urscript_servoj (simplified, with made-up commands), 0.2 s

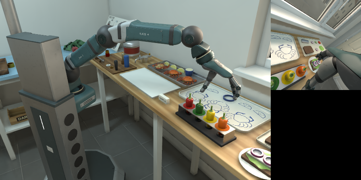R joints 85 46 45 51 0, 133 -737 206, 0 -1 -100, 8 -100 1, 96, tips 15 -12 123, 24 106 124, 6 106 125. Torso joints 475. Base. Camera -632 -863 605, 74 48 -46, 53 -85 -4
servoj([1.4918, 0.8060, 0.7922, 0.8923, -0.0057])
rq_move(0)
set_thumb([0.015, -0.012, 0.123])
set_index([0.024, 0.106, 0.124])
set_middle([0.006, 0.106, 0.125])
set_torso([0.475])
set_base([0.000, 0.000, 0.0000])

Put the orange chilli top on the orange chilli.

servoj([1.4929, 0.7428, 0.8401, 0.9115, -0.0066])
set_thumb([0.015, -0.013, 0.123])
set_base([0.000, 0.000, -0.0002])
